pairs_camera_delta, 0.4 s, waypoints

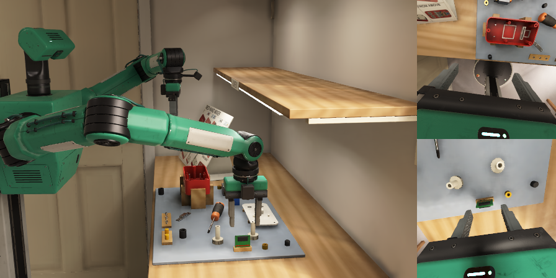R 98 222 1252, 0 98 22, 100 -2 10, 58. L -127 -87 1703, 1 98 21, 1 21 -98, 110. Base. Camera 577, -1 -98 -21

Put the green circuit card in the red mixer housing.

R: position x=-1 y=+10 z=+0 rotation rx=+0.0 ry=+0.1 rz=-0.2 | L: position x=-14 y=+44 z=+105 rotation rx=+0.3 ry=-0.1 rz=+0.5 | base forward=+0 left=+0 turn_left=+0.0
